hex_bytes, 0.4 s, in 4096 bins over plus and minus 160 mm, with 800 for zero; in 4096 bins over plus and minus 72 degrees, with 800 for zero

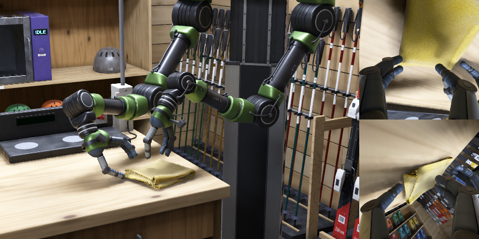R -164 617 1748, 75 65 13, 34 -54 77, 66, tips 0 -42 145, 12 41 146, -12 41 146. L -71 602 1820, -15 99 -4, -60 -13 -79, 67, tips 0 43 146, 12 -42 147, -12 -41 147. Camera 1561, 0 26 97, 100 0 0

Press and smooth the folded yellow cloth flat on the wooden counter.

8208218488008008007938008008008008008008008008007E693E92376975581A790800800800800800800800800800
